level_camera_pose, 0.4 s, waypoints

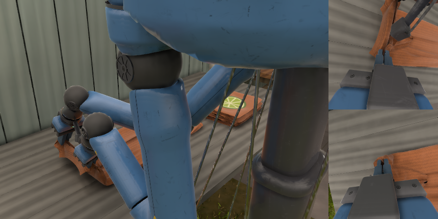R -351 556 933, -39 85 34, 69 3 72, 7. L -228 549 791, -28 81 51, 68 -20 71, 7. Base. Camera 652, 0 42 91, 100 0 0
R412639483461585534569503572007 L443637448472581551568480571007 B500500500

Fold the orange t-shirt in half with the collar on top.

R412639483461585534569503572006 L443637448472581551568479571006
